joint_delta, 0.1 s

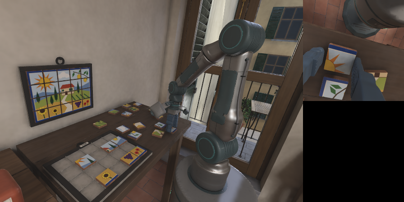R joints 31 -3 141 6 44 -32, 292 -136 879, 1 8 -100, 7 99 8, 61. Torso joints 46. Base. Camera 27 610 1332, 44 -83 -35, -86 -50 10

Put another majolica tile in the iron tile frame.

R500504502501495499490 B500500500
